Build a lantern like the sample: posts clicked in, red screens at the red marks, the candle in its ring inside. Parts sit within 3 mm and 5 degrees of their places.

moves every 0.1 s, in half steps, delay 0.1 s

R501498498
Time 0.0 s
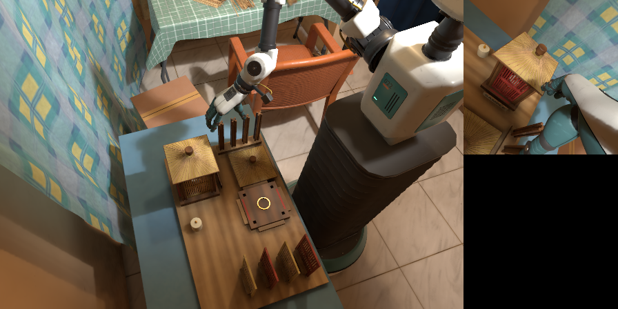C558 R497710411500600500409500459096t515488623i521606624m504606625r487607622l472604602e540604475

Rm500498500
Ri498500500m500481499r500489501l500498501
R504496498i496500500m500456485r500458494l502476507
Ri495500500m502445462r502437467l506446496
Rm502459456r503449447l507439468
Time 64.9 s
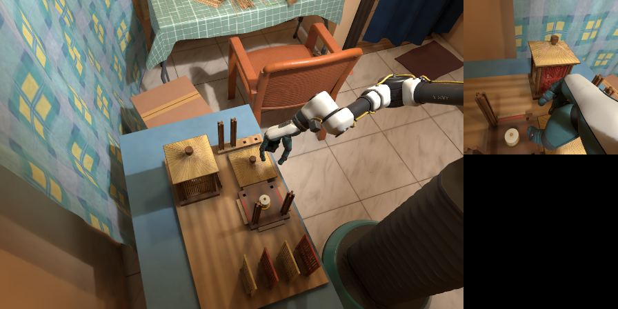C558 R531714380484586452404497528023t515520624i515574625m506543574r490540566l478539559e635691429

R466494564498542499500
R466492564500542500500
R464492562500542500500
R464494562500544500500
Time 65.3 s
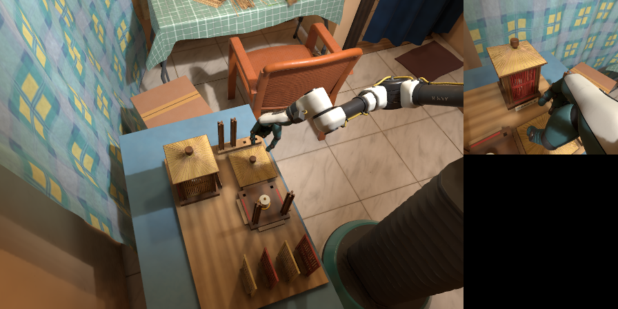C558 R523713394471586459416498555023t515520624i515574625m506543574r490540566l478539559e633692426

R464494562501544498500
R464494562501542498500
R464494562500542500500
R463496564500544500500
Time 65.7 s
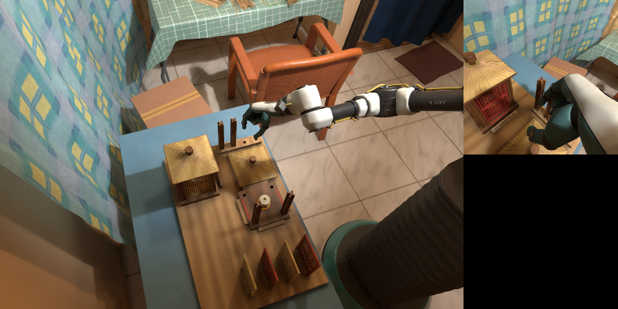C558 R515712407461586468436499577023t515520624i515574625m506543574r490540566l478539559e627694419

R464500562500544500500
R465504561500542500500
R466514559500540500500
R470522552500536500500
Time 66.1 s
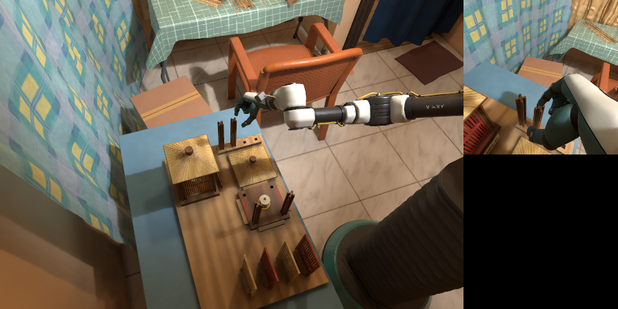C558 R506714420454586480461500592023t515520624i515574625m506543574r490540566l478539559e618693409

R480530535500526500500
R491528518500514500500
R498516506
hold
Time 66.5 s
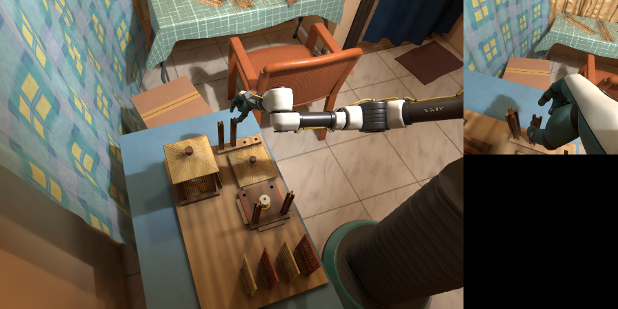C558 R503719425452587486472500596023t515520624i515574625m506543574r490540566l478539559e614692403

hold
hold
R504496498
R504506498t500504500i500495500
R504520498
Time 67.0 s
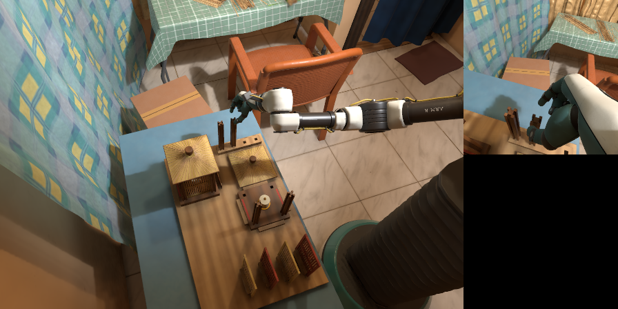C558 R503720425452587486472500596023t515520624i515574625m506543574r490540566l478539559e614693403

R503534499t500504500i500495500
R503538499t500503500i500495500
R503528499t500503500i500495500
R504512498t500503500i500495500
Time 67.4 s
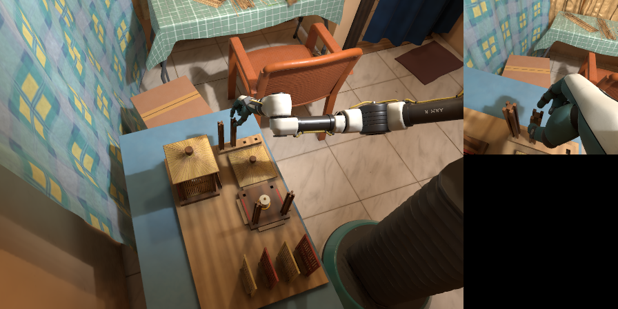C558 R503726425452587486472500596016t516525624i515568625m506543574r490540566l478539559e614694402

Rt499503500i500495500
Rt499504500i500495500
Ri500495500
Rt500504500i500494500
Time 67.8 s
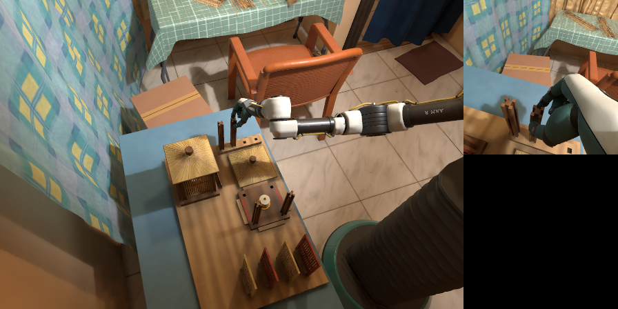C558 R503728425452587486472500596008t515529624i516561626m506543574r490540566l478539559e615694401

Rt500501500i500498500
Rt501510497i502490496m500500499r500500499l501500499
Rt502520493i504480491m500500497r500500497l501500497
Rt503528489i505474487
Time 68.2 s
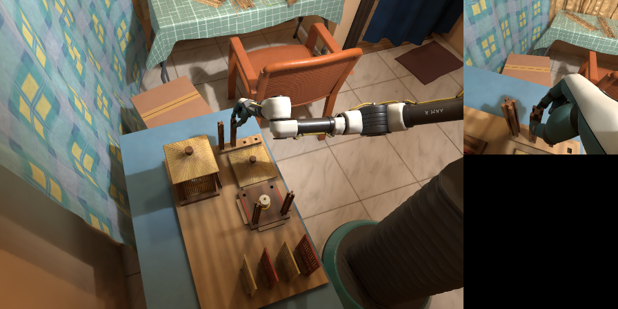C558 R503728425452587486472500596005t515530624i516558625m506543574r490540565l479539559e615694401

Rm500500497r500500497
Ri504475488m500500497r500500497l501500498
R503488499m500500497l501500498
R503476499m500500497r500500497l500500498
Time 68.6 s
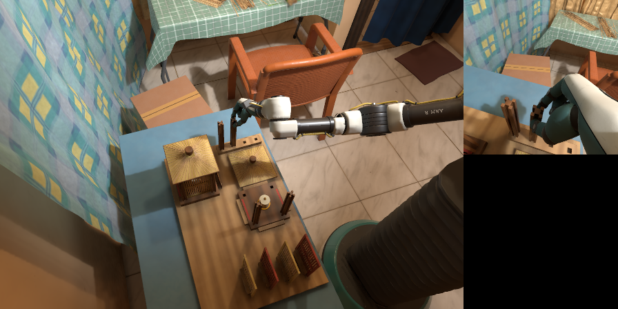C558 R503728425452587486472500596003t515532624i516557625m506544570r490540562l479539556e615694401

R505456489m500500497l500500498
R509438468m500500497r500501497l500500498
R512436441
R517448416t504526490m500500497r500501498l500501498
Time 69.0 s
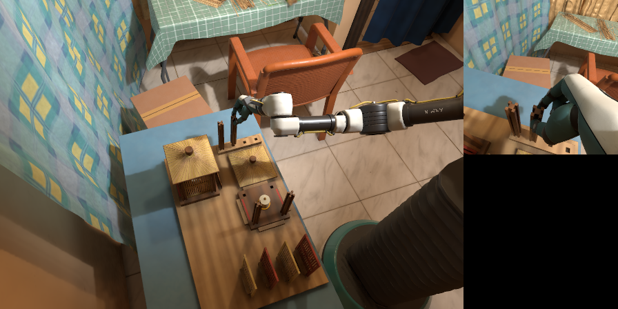C558 R504722423452587486472500596003t515532624i516557625m506544567r490540559l479540553e614694402

R521466399503500499500
R521478392
R521488392m500501498r500501499l500501499
R521492392
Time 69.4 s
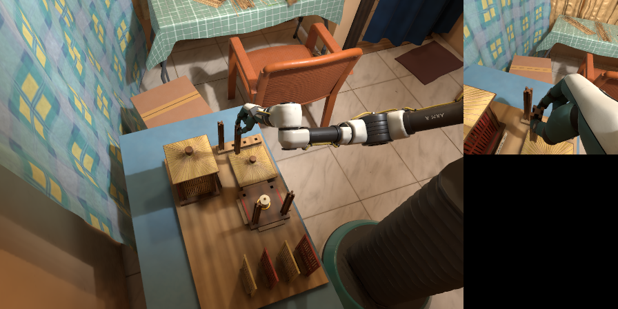C558 R508714402452587487472499596003t515532624i516557625m507544564r490541557l478541552e615699389

R522496393
R521500394r499501499
R520512401
R517526408502500501500
